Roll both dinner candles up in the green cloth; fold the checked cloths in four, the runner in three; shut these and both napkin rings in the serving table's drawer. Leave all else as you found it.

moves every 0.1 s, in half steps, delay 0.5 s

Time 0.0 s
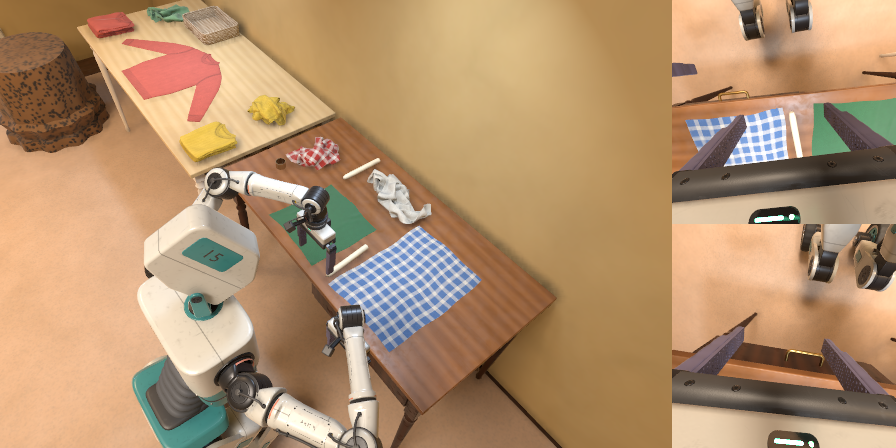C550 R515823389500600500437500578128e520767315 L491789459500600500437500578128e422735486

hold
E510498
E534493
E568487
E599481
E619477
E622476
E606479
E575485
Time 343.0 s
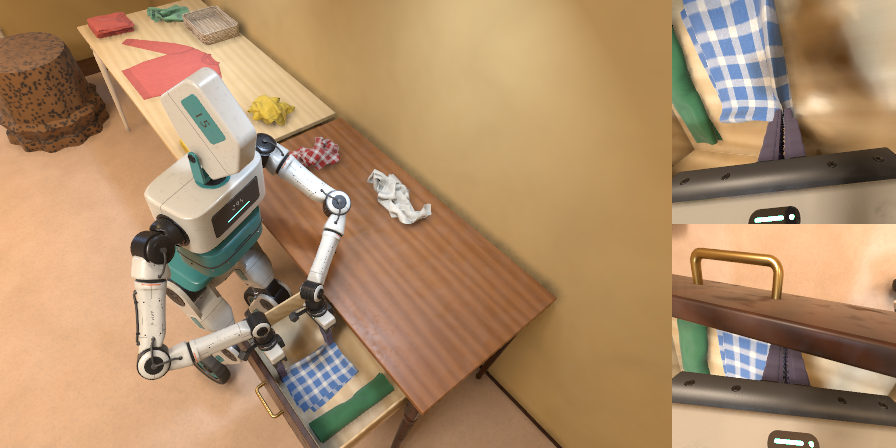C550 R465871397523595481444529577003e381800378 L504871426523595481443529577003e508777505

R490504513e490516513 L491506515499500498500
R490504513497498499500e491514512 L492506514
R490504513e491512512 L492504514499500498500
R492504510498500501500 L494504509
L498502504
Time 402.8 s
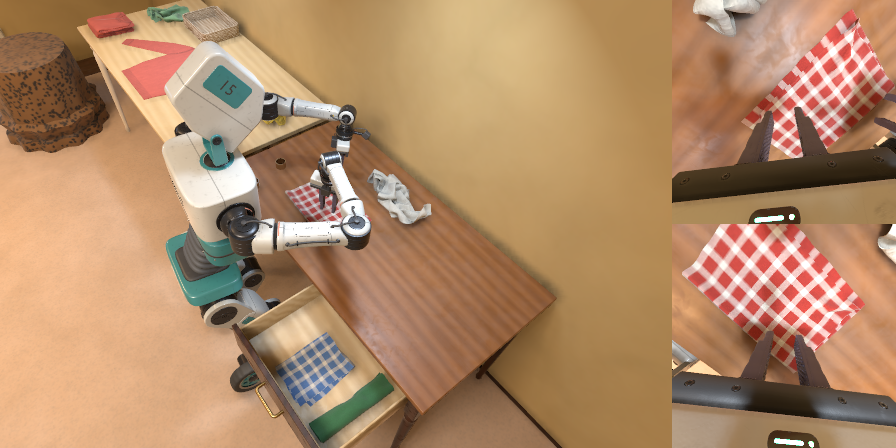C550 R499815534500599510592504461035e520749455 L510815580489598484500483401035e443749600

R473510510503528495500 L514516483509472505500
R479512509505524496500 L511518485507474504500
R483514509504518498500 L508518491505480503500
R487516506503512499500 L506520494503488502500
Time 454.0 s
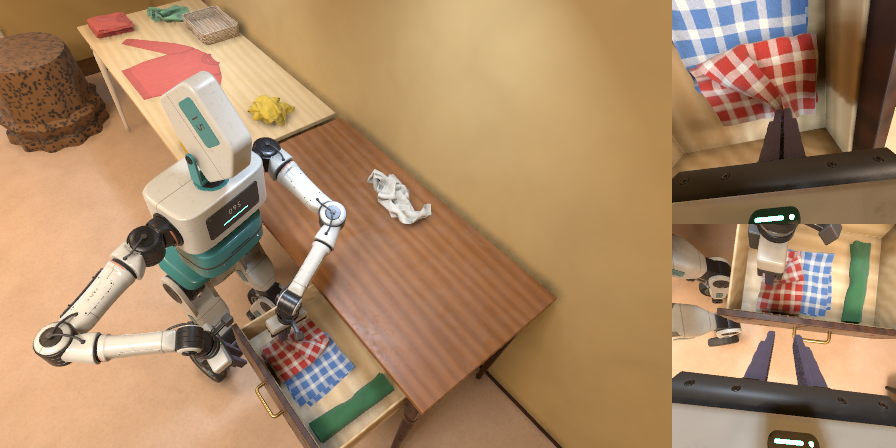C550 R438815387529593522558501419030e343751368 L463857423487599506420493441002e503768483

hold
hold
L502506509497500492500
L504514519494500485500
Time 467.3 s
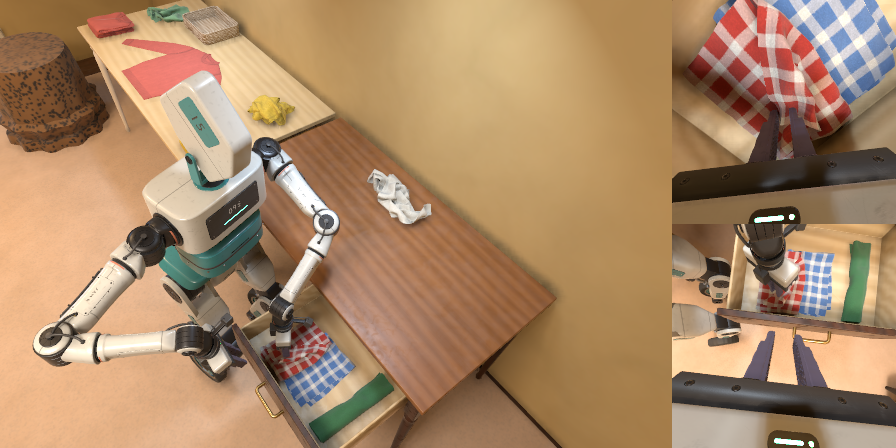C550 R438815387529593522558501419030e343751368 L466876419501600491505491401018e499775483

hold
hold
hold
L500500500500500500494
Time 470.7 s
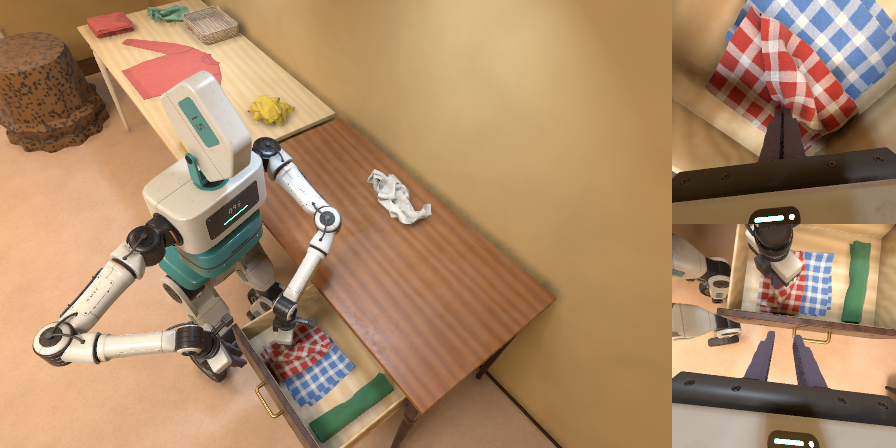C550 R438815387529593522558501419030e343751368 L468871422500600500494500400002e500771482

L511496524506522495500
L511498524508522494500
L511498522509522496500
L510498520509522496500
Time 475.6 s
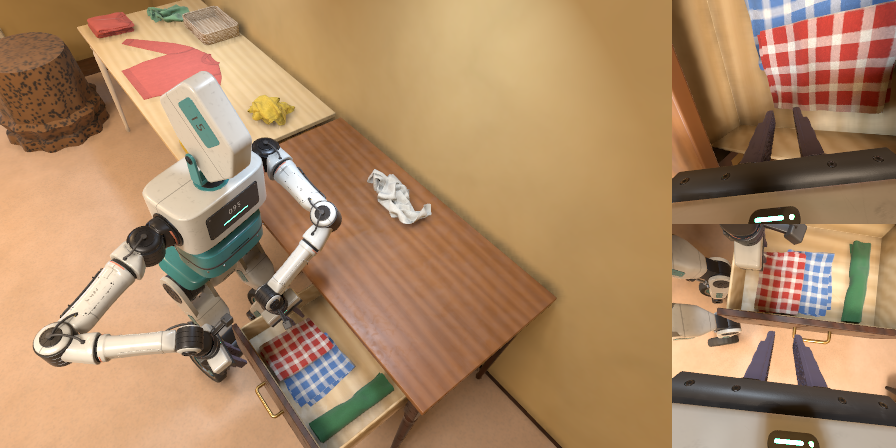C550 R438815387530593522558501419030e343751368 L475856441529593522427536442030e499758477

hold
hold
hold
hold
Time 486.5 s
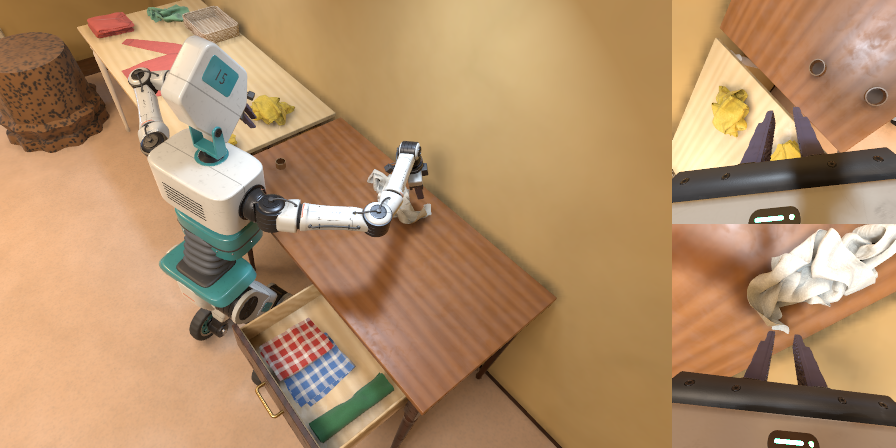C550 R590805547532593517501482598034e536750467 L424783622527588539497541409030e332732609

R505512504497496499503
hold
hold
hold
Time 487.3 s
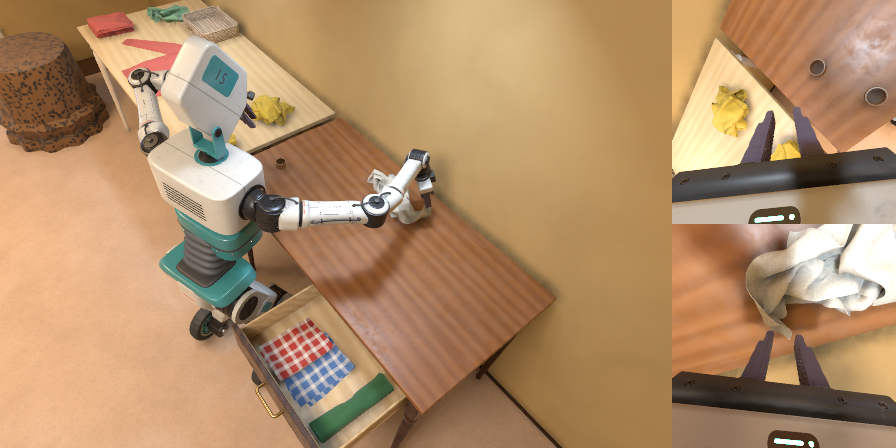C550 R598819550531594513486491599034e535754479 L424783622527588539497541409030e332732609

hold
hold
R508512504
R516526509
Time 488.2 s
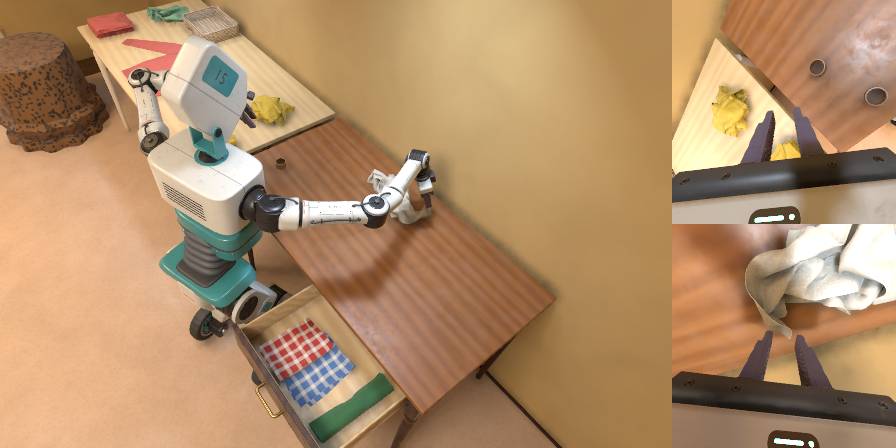C550 R599820550531594513486491599037e535755480 L424783622527588539497541409030e332732609

R509528503
R507522503
R504514502
R503508501
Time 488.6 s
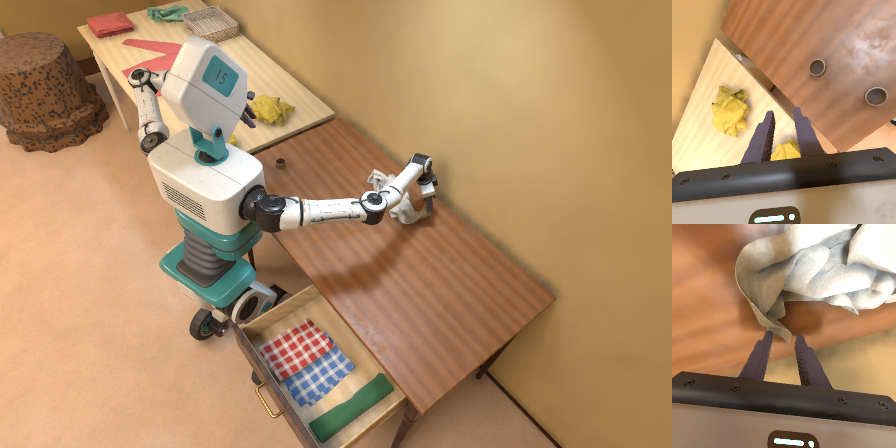C550 R603827552531594513486491599037e533758487 L424783622527588539497541409030e332732609

hold
hold
R498500501500500500487
hold
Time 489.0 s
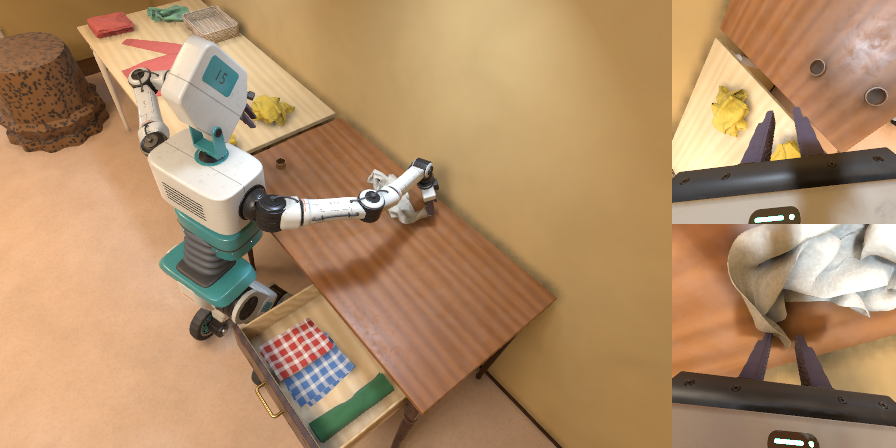C550 R605832553531594513486491599037e533760490 L424783622527588539497541409030e332732609

hold
hold
R500500500500500500490
hold
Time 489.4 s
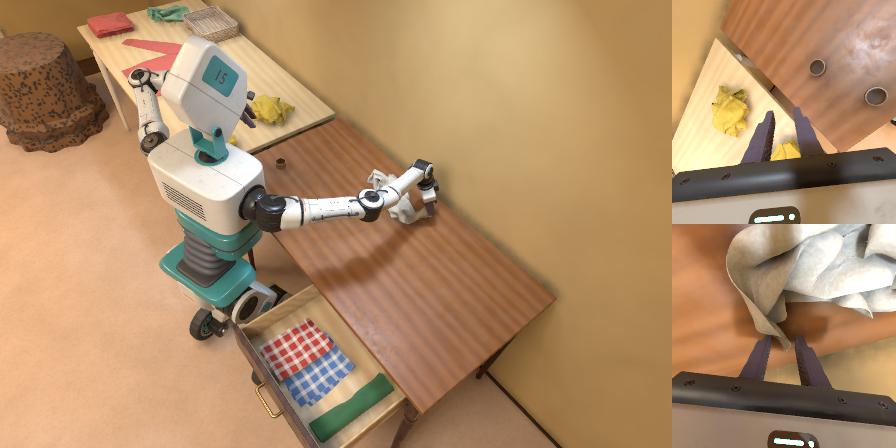C550 R605833553531594513486491599037e532760490 L424783622527588539497541409030e332732609

R500500500500500500497
hold
R500500500500500500494
R500500500500500500494
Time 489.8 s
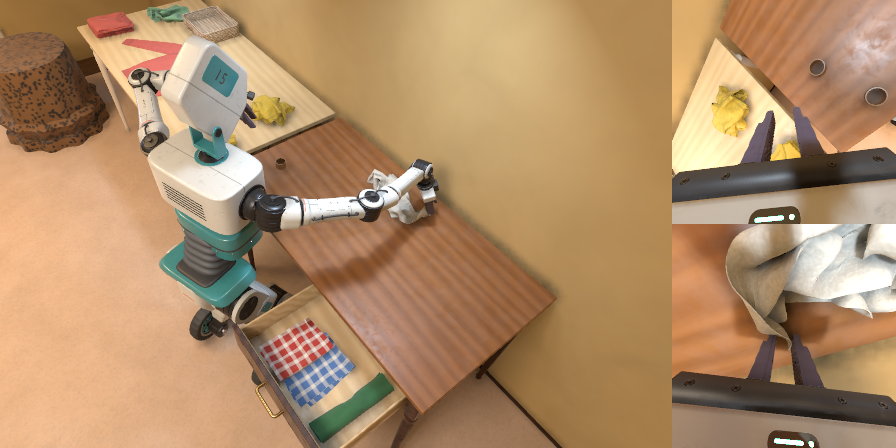C550 R605833553531594513486491599015e532760490 L424783622527588539497541409030e332732609

hold
hold
hold
hold
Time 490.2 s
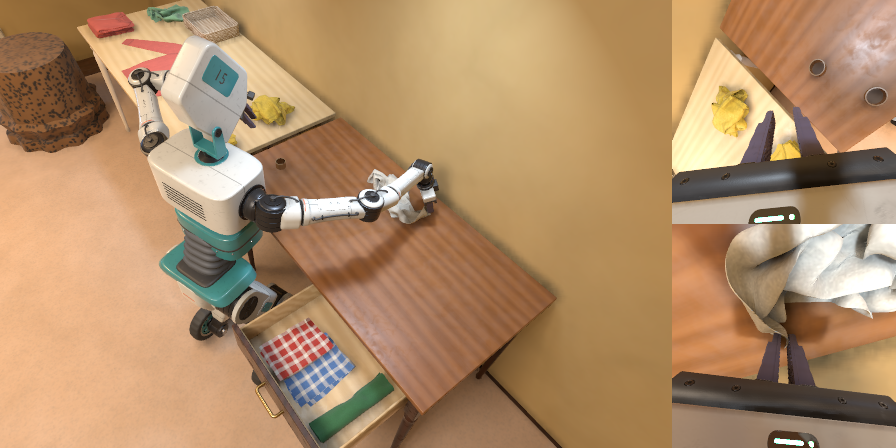C550 R605833553531594513486491599003e532760490 L424783622527588539497541409030e332732609

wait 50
R502488492503506501500
R502476482507510500500
R501472477510512500500
R501474477511514502500
R500478476511514502500
R499480474510514500500
R500486471513518501500
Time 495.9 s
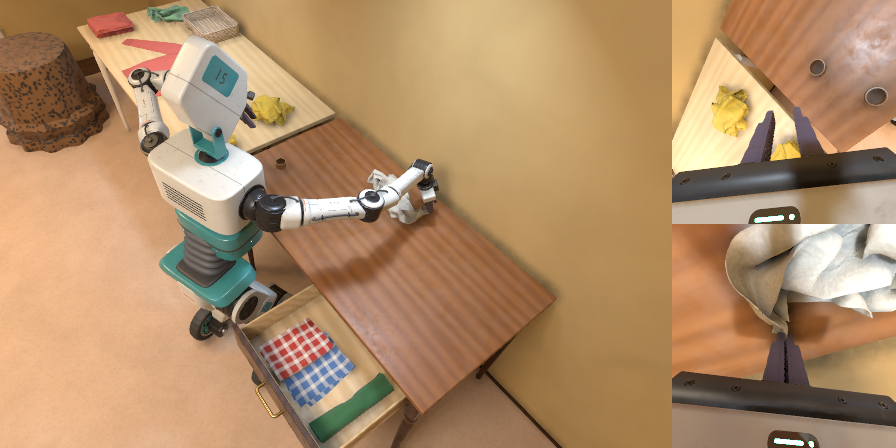C550 R605832553531594513488490599002e533760489 L424783622527588539497541409030e332732609

R498488470516520501500
R497490468517520503500
R495488467517522503500
R495490465517522503500
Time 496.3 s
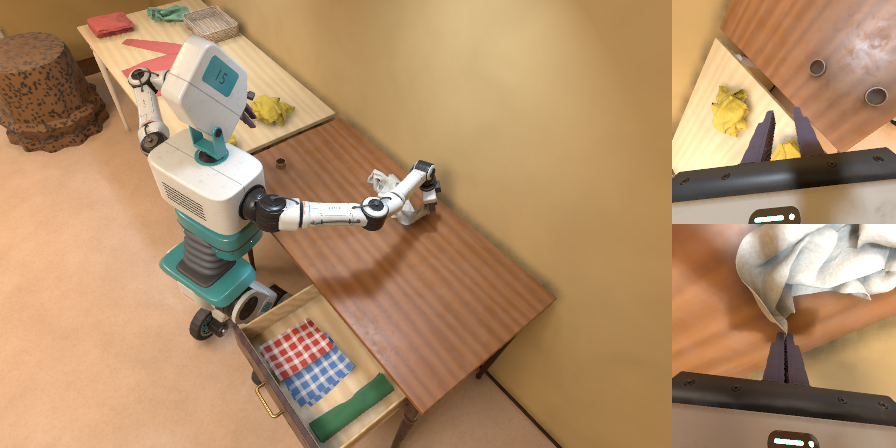C550 R605827548532593517498482598002e535758478 L424783622527588539497541409030e332732609

R494490463517522503500
R493490461517522503500
R493492461518522505500
R492494460518524505500
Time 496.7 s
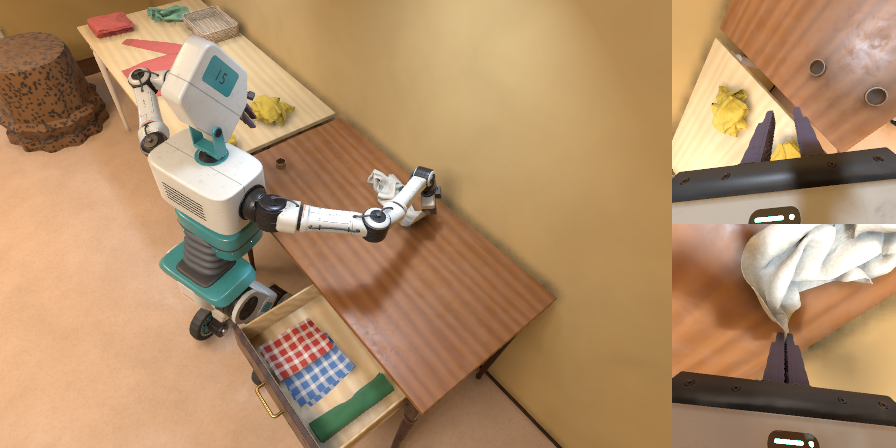C550 R605824541535591523512472595002e535757466 L424783622527588539497541409030e332732609

R491494455518524505500
R490494454519522506500
R489494452519522506500
R488496450519524506500
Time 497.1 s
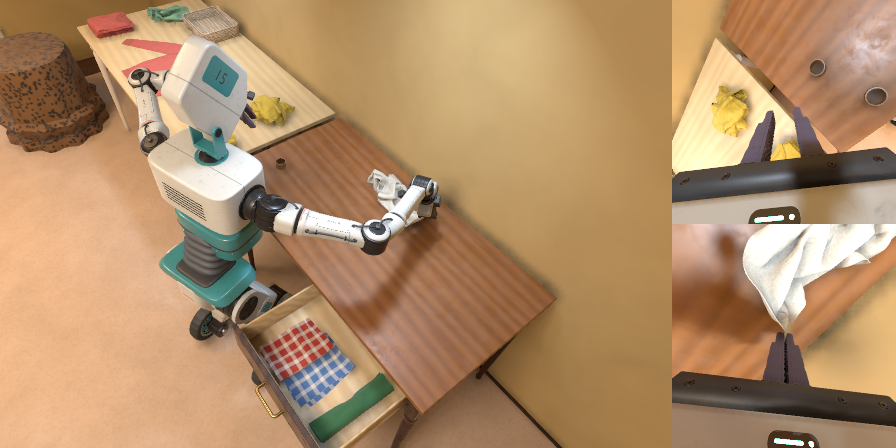C550 R603821533537589528528461588002e534756454 L424783622527588539497541409030e332732609

R486498449522524507500
R485498447522524507500
R486498449520522508500
R491500470512512506500
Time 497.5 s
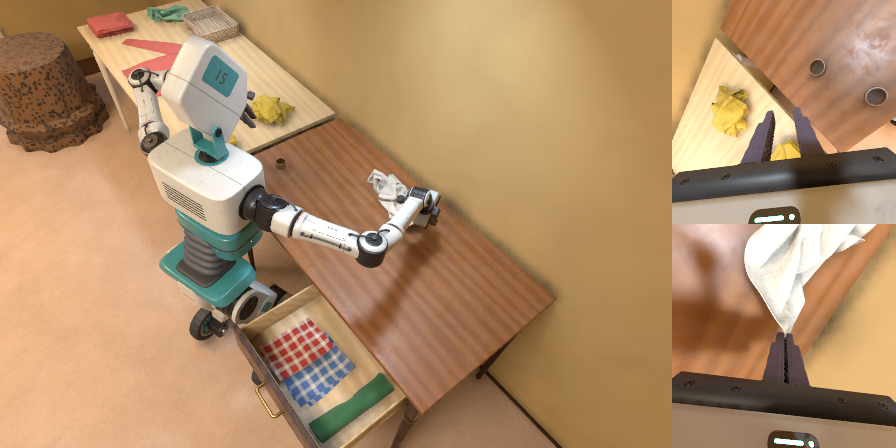C550 R601820523539586533544451575002e530753441 L424783622527588539497541409030e332732609

R496500491504504502500
hold
hold
hold
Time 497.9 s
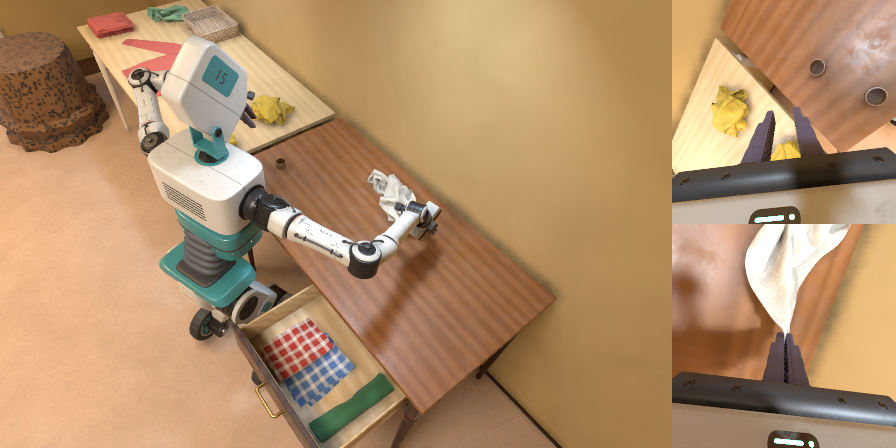C550 R598819512542582539559443557002e524748428 L424783622527588539497541409030e332732609

hold
R501500502
R502500503 B500500499
L502500499 B500500498
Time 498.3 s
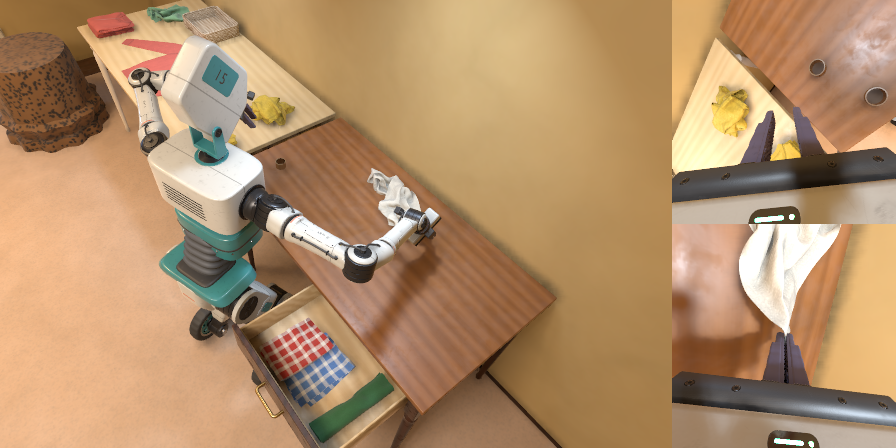C550 R597819508543581541564441550002e521746425 L424783622527588539497541409030e332732609

R499500503 L504500499 B500500497
R499500506500498500500 L504500499500502500500 B500500495
R500500510 L504500499 B500500494
R499500513 L506500498 B500500492
R499500516500498500500 L506500498 B500500491
R498500518 L506500498500502500500 B500500490
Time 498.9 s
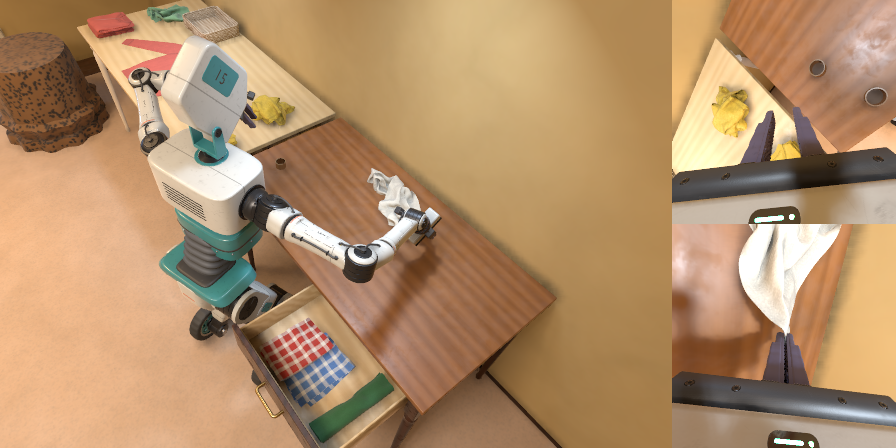C550 R597819508543581541564441550002e522746425 L424783622527588538497541409030e333732610

R498500524500496500500 L504500499 B500500489
R499498528500496500500 L504500499 B500500487
R499500531500496500500 L506500498 B500500486
R497500532500494500500 L506500498500502500500 B500500485
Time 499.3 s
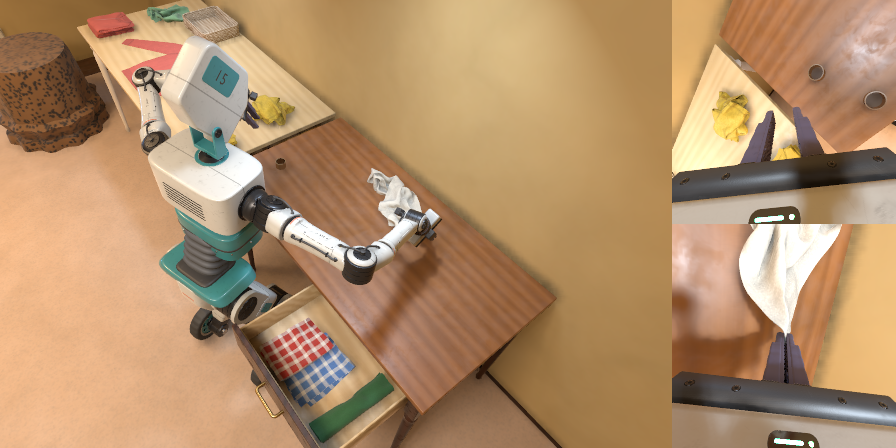C550 R597819506543581540564441549002e521747424 L428783621528588538494541409030e336732611

R497500535500494500500 L504500499 B500500484
R499500540502494499500 L503500500 B500500483
R497500544502494499500 L504500499 B500500482
R496500545500494500500 L504500499 B500500481
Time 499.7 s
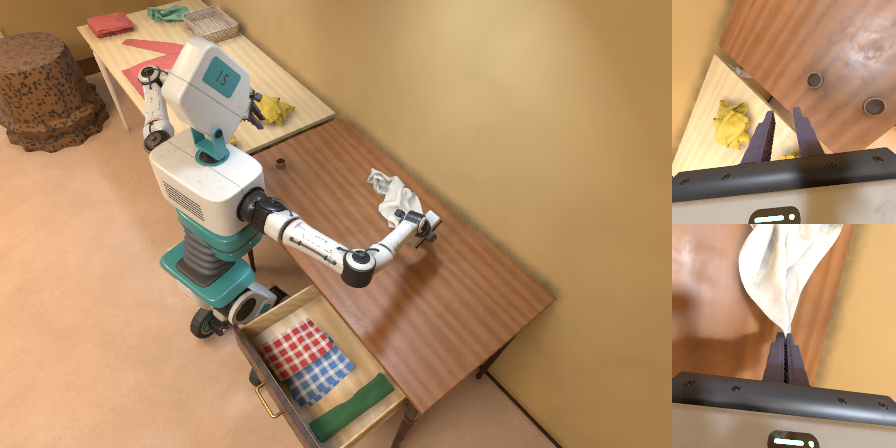C550 R597819505543581540565441549002e520748422 L433783620530588536490541409030e341732614

R497498548500494500500 L504500499500502500500 B500500480
R497500551500492500500 B500500480
R497500552500492500500 L503500497 B500500479
R496500557500492500500 L504500499 B500500478
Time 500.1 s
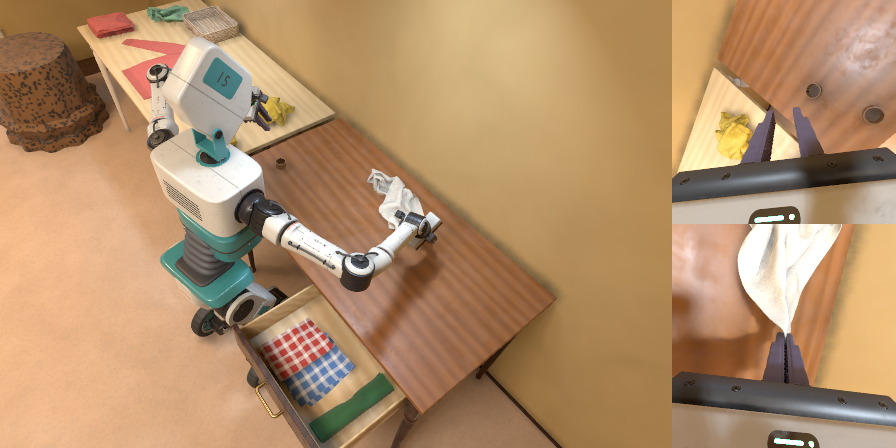C550 R598819503544581540565441548002e519751420 L441783618532588534485541410030e350732617

R497500557500492500500e520506534 B500500477
R497500558500492500500 L503500500 B500500477
R496498560500492500500 B500500477
R496502561500490500500 L501498499 B500500476
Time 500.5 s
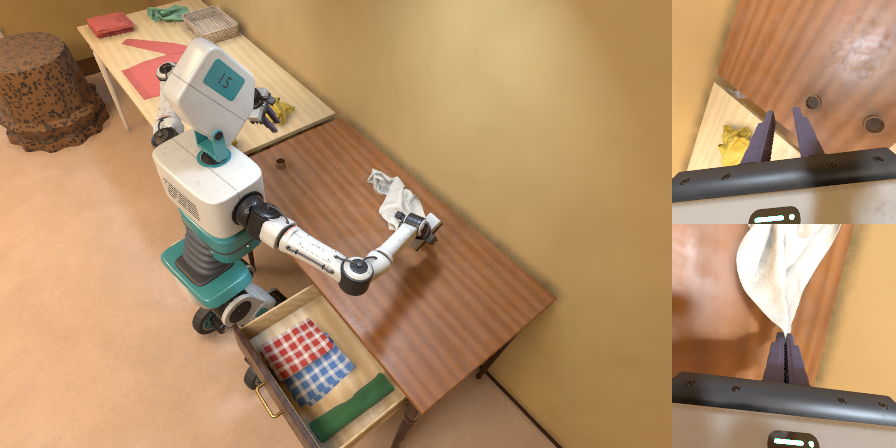C550 R598819502544581539565441548002e519754419 L448783615534588532479541411030e356732620

R497500564501490498500 L501500498500502500500 B500500475
R498500564501492498500 B500500475
R496498566500490500500 B500500476
R496498568500490500500 B500500476
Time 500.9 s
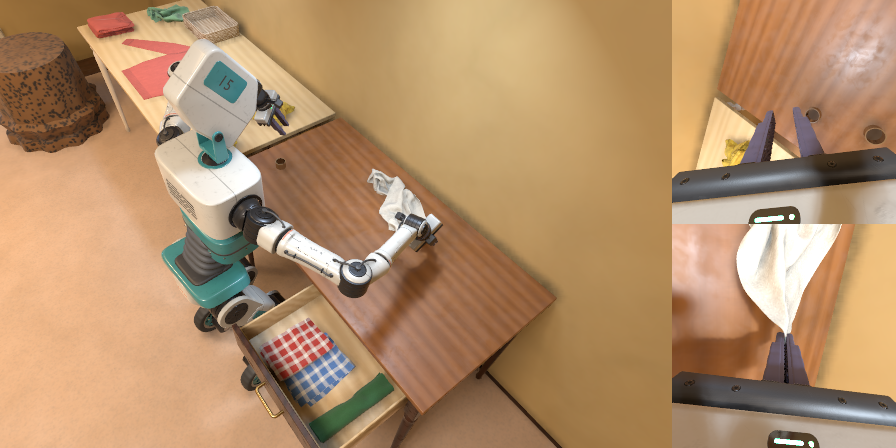C550 R598819501544581539565441548002e518755419 L457783611536588530473541413030e365732623

R497500568500490500500 B500500475
R497502566500490500500 L501500498 B500500475
R496500565500490500500 B500500476
R496498567500492500500 L500500500 B500500476
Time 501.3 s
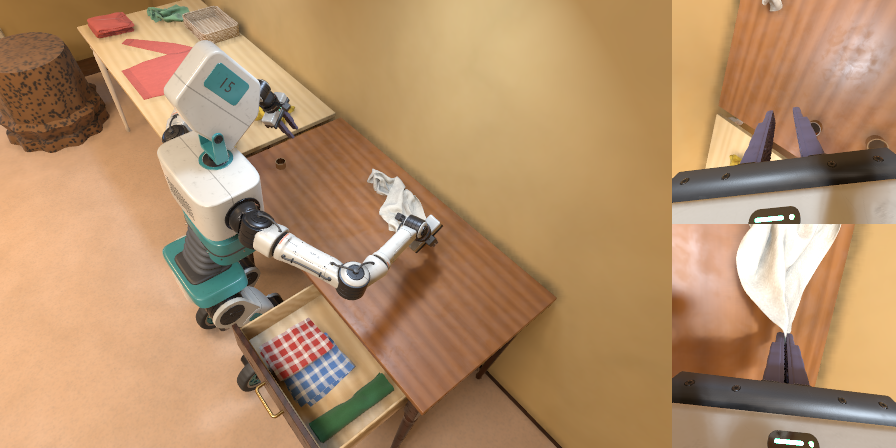C550 R598819500545581539565441547002e517758418 L466783606538588527466541415030e375732625

R496498566500492500500 L499500502 B500500476
R496502563500490500500 B500500477
R496502562501490498500 L499500502 B500500477
R497500563501490498500 B500500477
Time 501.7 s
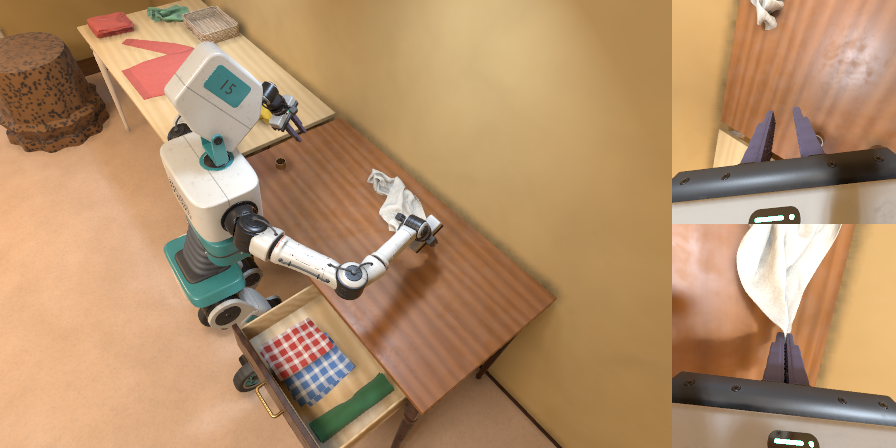C550 R598819500544581539565441548002e516760420 L475783601540588524459541418030e385732626

R497500560500492500500 B500500478
R497500562500492500500 L497500501500498500500 B500500479
R497498561500492500500 L496500503 B500500480
R497498558500492500500 B500500481
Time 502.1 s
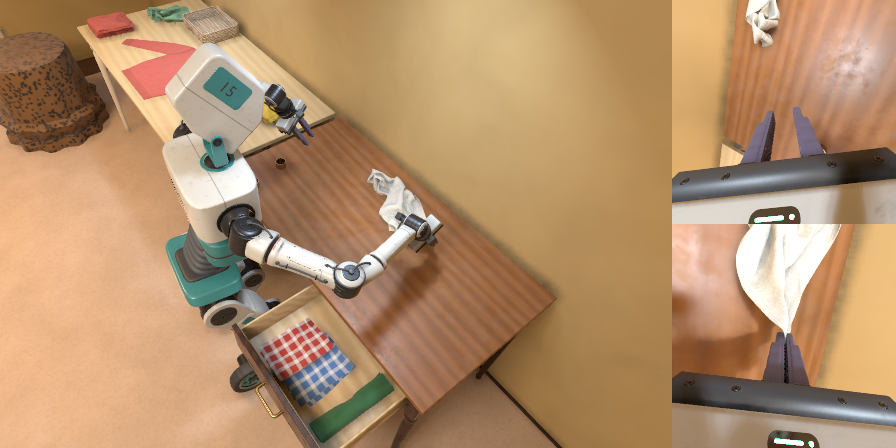C550 R598819500544581539566441548002e514761421 L482783596542588521454541421030e395732627

R497500556500492500500 L497500503 B500500482
R497502551500492500500 B500500483
R499500549500492500500 L499500502 B500500483
R498498547500492500500 L499500502 B500500484
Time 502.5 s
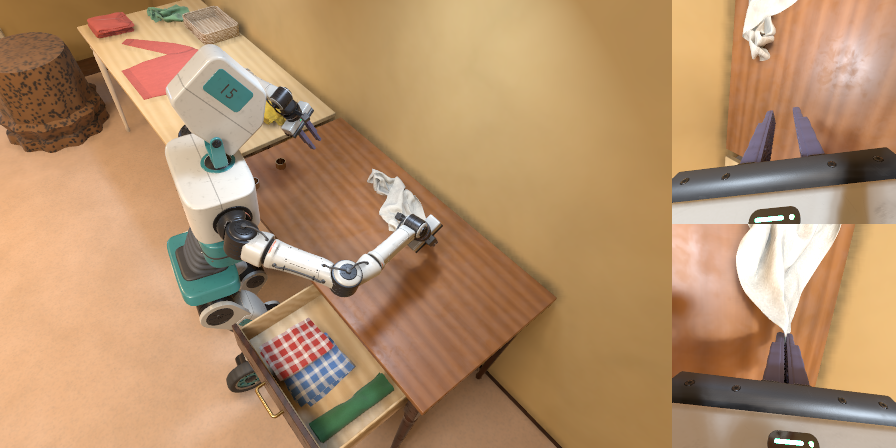C550 R598819500545581539565441547002e512762423 L489783590543588518449541424030e404732628

R498500544500494500500 L497500503500498500500 B500500486
R497500542501494498500 L494500504 B500500487
R498500540501494498500 B500500488
R498500535500496500500 L497500503 B500500489
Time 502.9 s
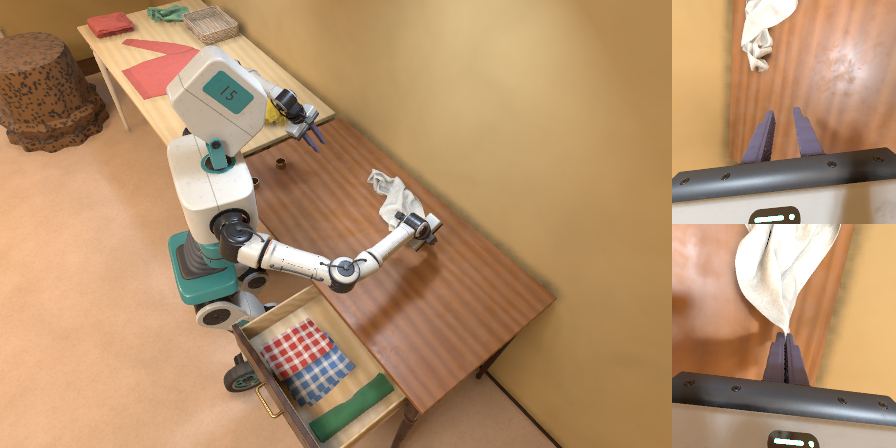C550 R598819502544581539565441548002e511762426 L493783586544588516445541427030e410732627

R499498534500496500500 L497500503500498500500 B500500491
R498500531500496500500 L496500505 B500500492
R498500527500496500500 L497500503 B500500493
R500500521 L497500503 B500500494
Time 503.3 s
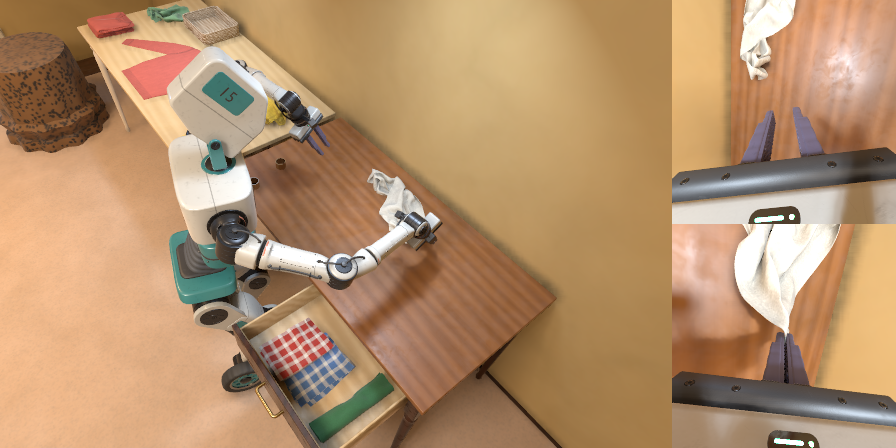C550 R598819503544581539565441548002e509763429 L497783582545588514442541429030e416732627

R498500518500498500500 L497500503500498500500 B500500496
R500500515500498500500 L496500505
R500500515500498500500 L496500505 B500500499
R498500512500498500500 L496500505
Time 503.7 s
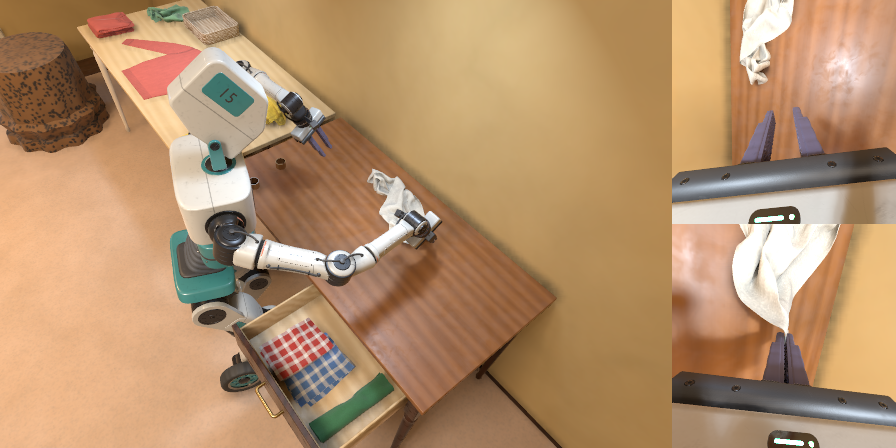C550 R597819504544581540564441549002e508762432 L499783580545588514441541430030e419732627

L497500503500498500500
R501500503 L497500501
hold
R499500502
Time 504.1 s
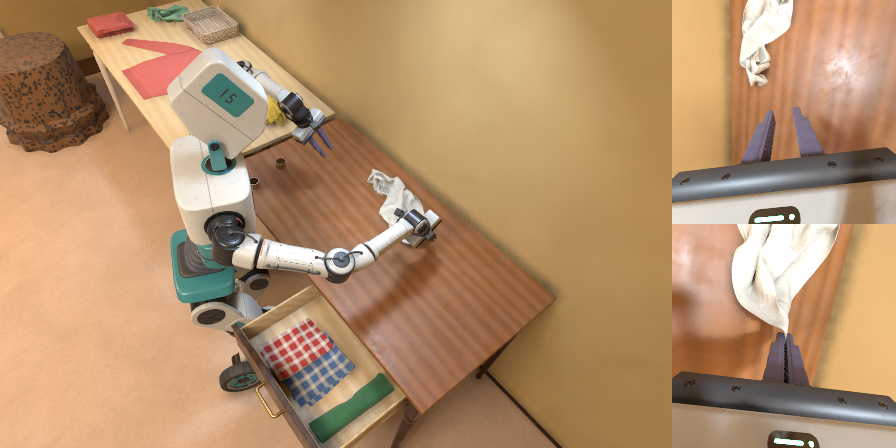C550 R597819506543581540564441549002e508762434 L499783580545588513441541431030e420733627

hold
hold
R500500500 L527502467494492498500
L554504433490482499500
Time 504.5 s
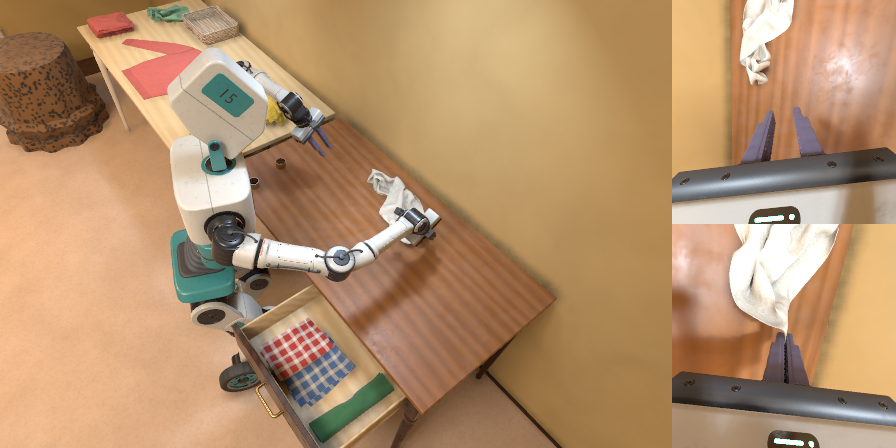C550 R597819507543581540564441550002e508762436 L498783580545588514441541430030e419733627

L565508420487480500500
L564510423488480498500
L561512431489480496500
L560516435488480498500e567496447
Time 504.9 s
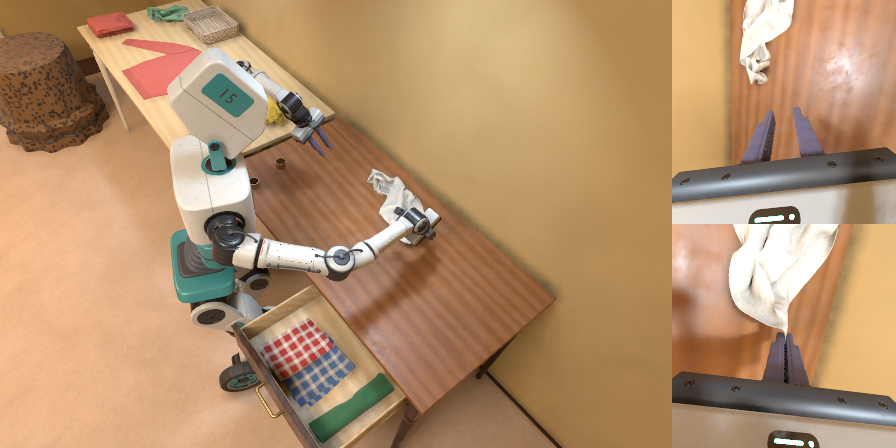C550 R597819508543581540564441550002e508762436 L498783581545588514441541430030e419733627

L557520438486482498500
L556520440486482498500
L555524446488480498500
L553526450488480498500
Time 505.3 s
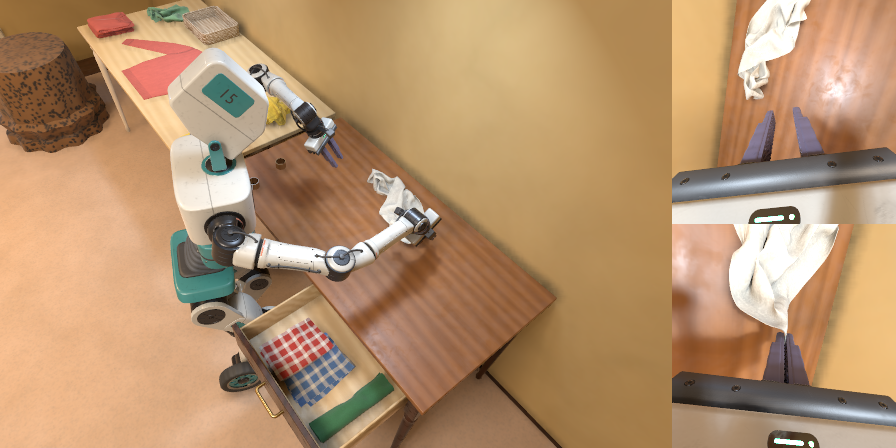C550 R597819507543581540564441550002e508762436 L511785565543589513452535419030e438730618

L552528453488482498500
L551528457488482498500
L548530460490482499500
L545530464490482499500
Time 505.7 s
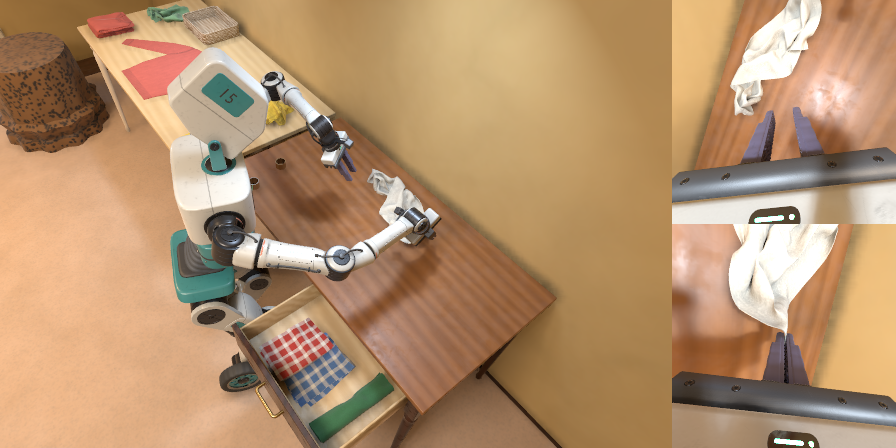C550 R597819508543581540564441550002e508762436 L524789552542590510465527410030e452731606

L544532467490480499500
L542534471488480498500
L541538475490482499500
L541542481491484501500
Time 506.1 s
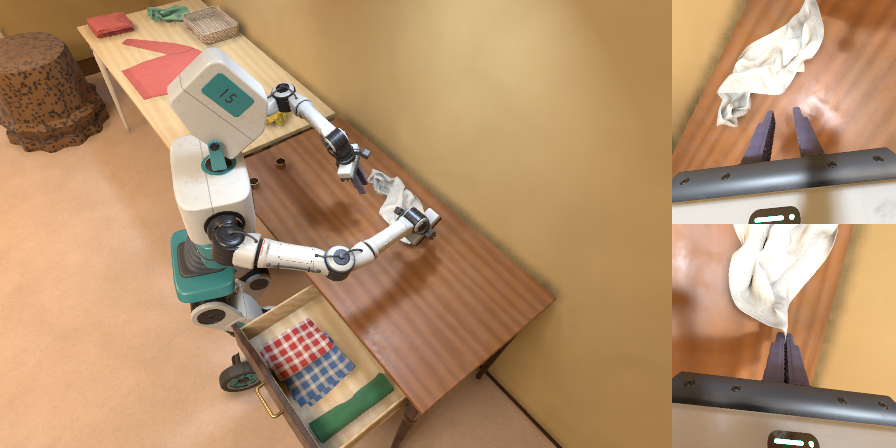C550 R597819508543581540564441550002e508762436 L536795540540591509481518403030e463736591

L541550483491484501500
L541556490491484501500
L542562494491484501500
L539560497493484502500
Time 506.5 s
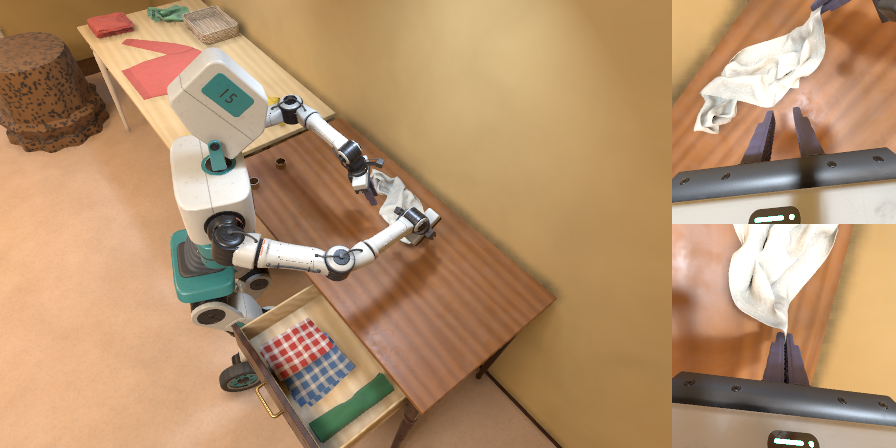C550 R597819508543581540564441550002e508762436 L546803533539592507495510401030e468742582

L523538499496490501500
L508512500
hold
hold
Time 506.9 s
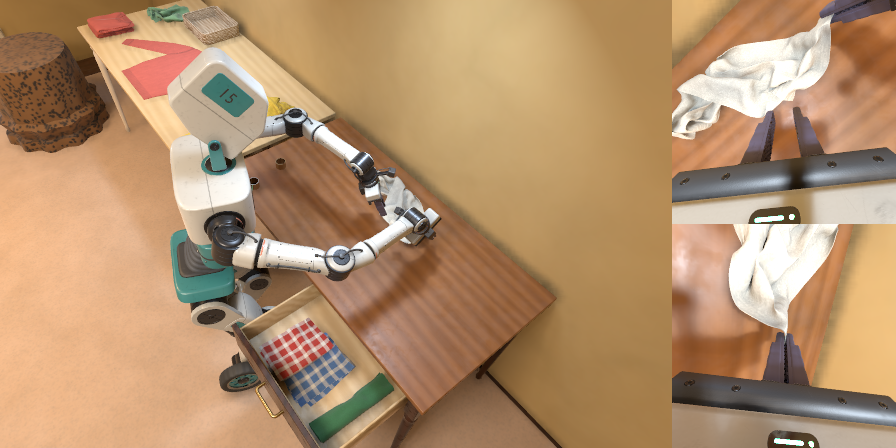C550 R597819508543581540564441550002e508762436 L555814530536593506508503400030e472749571

L510504501506514500500
L518508503513528500500
L520510504515532500500
L519510506515530500500
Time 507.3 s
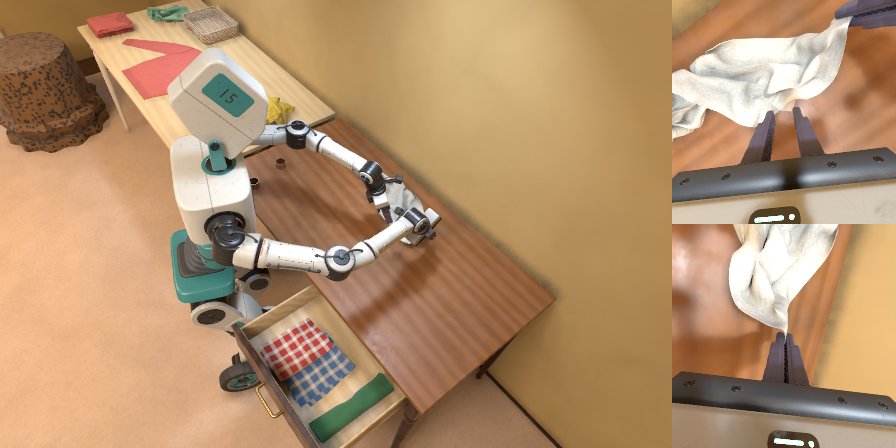C550 R597819508543581540564441550002e508762436 L559821530535594505514500401030e472752567

L516512503512528502500
L514512502512526502500
L512510502513526500500
L510510501511524499497
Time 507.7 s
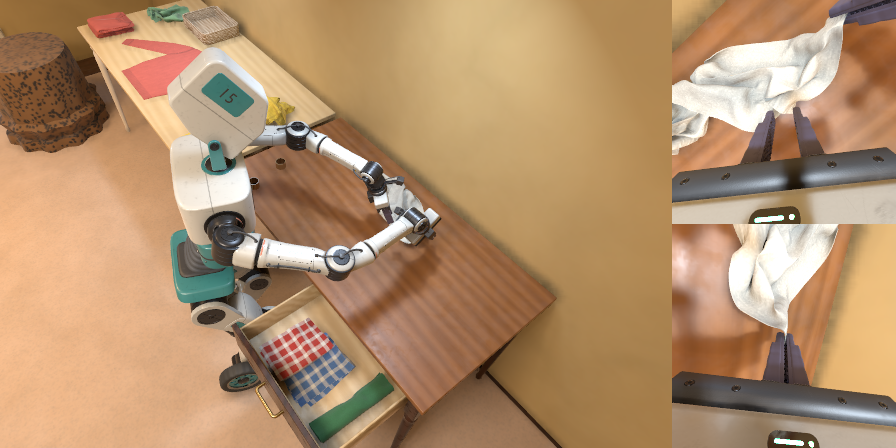C550 R597819508543581540564441550002e508762436 L561822530535593506504505400030e473753565

L508512502508520500500
L506514502508516500497
L502514501506510500500
L500514500
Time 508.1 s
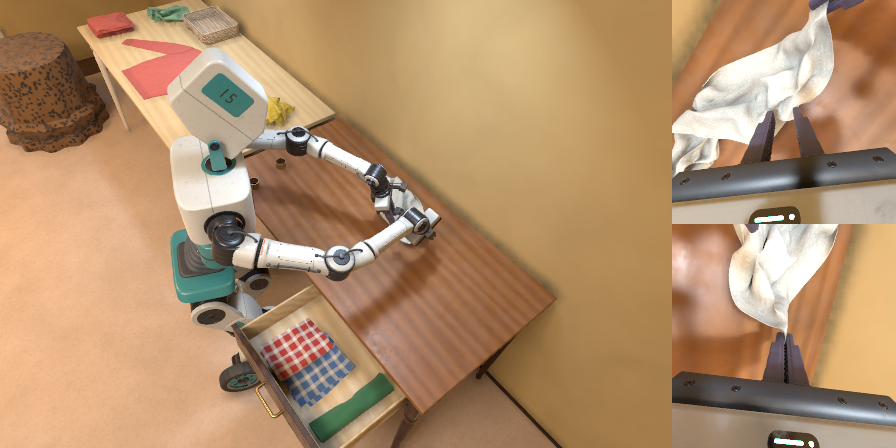C550 R597819508543581540564441550002e508762436 L565824531536593507482515403030e473754559

L500514500
L502514501
L502514501
L500514500
